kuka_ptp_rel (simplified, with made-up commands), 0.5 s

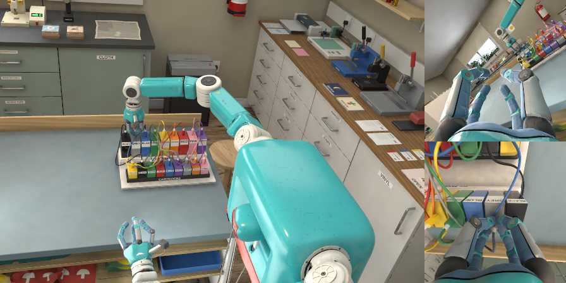R joints 34 92 -44 67 95 -83 29, 362 -700 138, -6 -6 -100, 71 -70 0, 2, tips 0 -5 122, 5 0 121, 0 10 122, -14 0 123. L joints 60 20 -84 82 -132 -33 -75, 415 -147 185, 8 -96 26, -100 -8 0, 30, tips 0 22 123, 22 0 123, 0 -22 123, -22 0 123. Torso joints 514. Base. Camera 512 751 1123, -26 -78 -56, -96 23 12

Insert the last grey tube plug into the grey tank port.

R: PTP_REL {A1 0.11, A2 -0.22, A3 0.06, A4 -0.55, A5 0.20, A6 -0.41, A7 -0.29}
R: GRIP(0.0)
